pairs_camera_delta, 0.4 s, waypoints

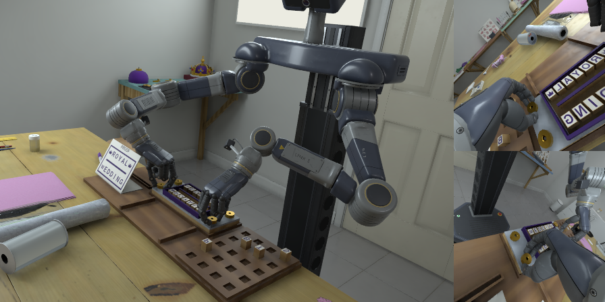R -198 99 1156, -5 95 31, 98 11 -19, 21, tips 14 28 124, 23 64 125, 6 64 124, -10 40 65, -21 39 59. L -36 173 988, -15 95 28, 79 -5 61, 21, tips 16 -29 124, 23 -65 125, 6 -64 124, -10 -40 65, -22 -39 58. Base. Camera 530, 10 -94 -32

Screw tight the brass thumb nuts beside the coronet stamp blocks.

R: position x=+1 y=+0 z=+2 rotation rx=-4.7 ry=+40.7 rz=+13.5 grip=-16 thumb thumb_x=+3 thumb_y=+10 thumb_z=-2 index index_x=-1 index_y=-4 index_z=-1 middle middle_x=+0 middle_y=-3 middle_z=-1 ring ring_x=+0 ring_y=+0 ring_z=-4 little little_x=+1 little_y=+0 little_z=-4 | L: position x=+2 y=+1 z=-1 rotation rx=-4.3 ry=+40.7 rz=+13.1 grip=-17 thumb thumb_x=-1 thumb_y=-9 thumb_z=-2 index index_x=+0 index_y=+5 index_z=-2 middle middle_x=+0 middle_y=+5 middle_z=-2 ring ring_x=+0 ring_y=+0 ring_z=-4 little little_x=+1 little_y=-1 little_z=-4 | base forward=+0 left=+0 turn_left=+0.0
